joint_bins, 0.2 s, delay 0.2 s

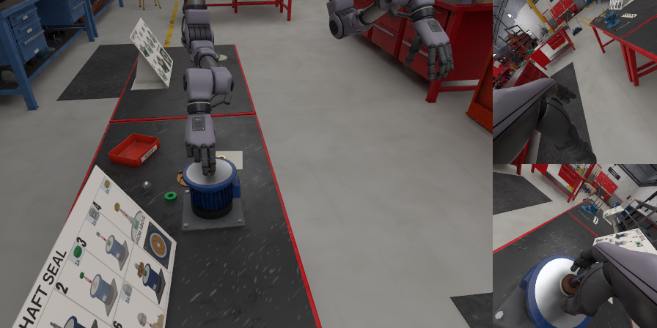R joints 10 5 79 -3 -53 13, 539 -327 963, -1 0 -100, 98 -20 -1, 52, tips 15 13 124, 24 80 126, 5 80 125, -11 40 66, -27 38 59. L joints 14 12 109 11 -86 4, 532 326 1150, 0 0 -100, -100 0 0, 96, tips 15 12 123, 26 -105 124, 5 -106 125, -16 -106 122, -40 -102 103. Torso joints 699. Base. Camera 1353 -480 1520, -79 25 -56, 31 95 -1

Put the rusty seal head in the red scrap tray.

128 128 127 128 128 128 135 129 130 128 128 126 128 128 127 128 128 128 128 128 128 128 128 128 128 128 128 128 255 128 128 128 128 128 128 128 128 128 128 128 128 128 128 128 128 128 128 128
